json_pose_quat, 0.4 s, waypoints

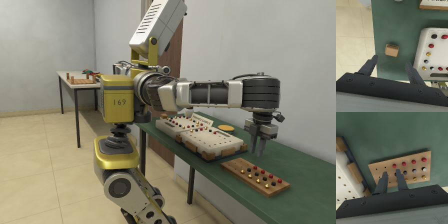R 418 -283 74, -1 1 -100, 19 -98 -1, 23. L 303 436 110, 0 0 -100, 0 -100 0, 76. Base. Camera -187 -879 429, 35 90 -27, 93 -35 5
{"right": {"position": [0.418, -0.283, 0.074], "rotation": [0.003, -0.995, -0.095, 0.003], "gripper": 0.023}, "left": {"position": [0.303, 0.436, 0.110], "rotation": [0.001, -1.000, 0.000, -0.001], "gripper": 0.076}, "base": [0.000, 0.000, 0.000]}

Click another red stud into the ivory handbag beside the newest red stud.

{"right": {"position": [0.418, -0.293, 0.029], "rotation": [0.001, -0.996, -0.095, 0.003]}, "left": {"position": [0.303, 0.436, 0.109]}}
